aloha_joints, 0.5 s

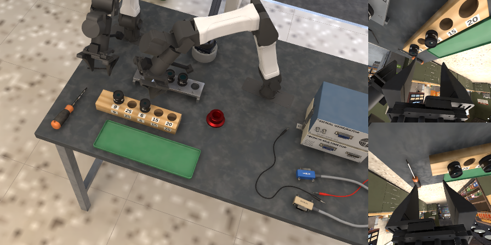R joints 10 -14 121 41 90 1, 357 -248 117, 53 9 -85, -16 99 1, 60. L joints 49 20 79 47 91 1, 364 -48 144, 38 -41 -83, 74 67 1, 60. Camera 1073 329 1181, -52 -18 -84, -43 90 8
[0.859, 0.355, 1.379, 0.819, 1.594, 0.016, 0.80, 0.171, -0.244, 2.112, 0.710, 1.568, 0.012, 0.80]

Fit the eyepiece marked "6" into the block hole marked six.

[0.859, 0.353, 1.376, 0.825, 1.594, 0.016, 0.80, 0.171, -0.244, 2.112, 0.710, 1.568, 0.012, 0.80]
